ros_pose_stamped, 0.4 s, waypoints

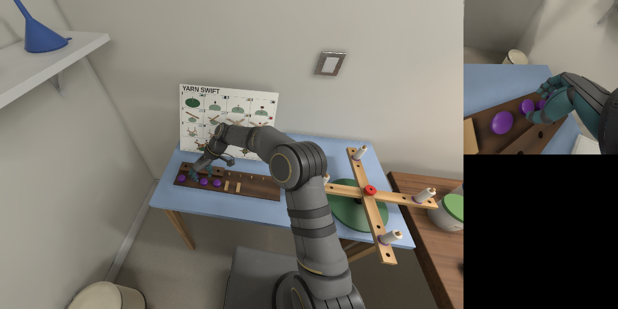R 405 353 56, 0 0 -100, -49 87 0, 40, tips 12 13 104, 18 65 105, 3 66 105. Base. Camera 16 172 682, 64 11 -76, 17 -99 0
pose: {position: {x: 0.4049, y: 0.3528, z: 0.0559}, orientation: {x: 0.256, y: -0.967, z: 0.002, w: 0.002}}
gripper: {position: 0.0399}
thumb: {thumb_x: 0.0124, thumb_y: 0.0130, thumb_z: 0.1043}
index: {index_x: 0.0182, index_y: 0.0655, index_z: 0.1049}
middle: {middle_x: 0.0031, middle_y: 0.0656, middle_z: 0.1050}
base: {forward: 0.0000, left: 0.0000, turn_left: 0.000}

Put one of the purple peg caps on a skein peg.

pose: {position: {x: 0.4054, y: 0.3517, z: 0.0236}, orientation: {x: 0.289, y: -0.957, z: 0.002, w: 0.002}}
thumb: {thumb_x: 0.0125, thumb_y: 0.0128, thumb_z: 0.1043}
index: {index_x: 0.0181, index_y: 0.0655, index_z: 0.1049}
base: {forward: 0.0002, left: 0.0000, turn_left: 0.000}
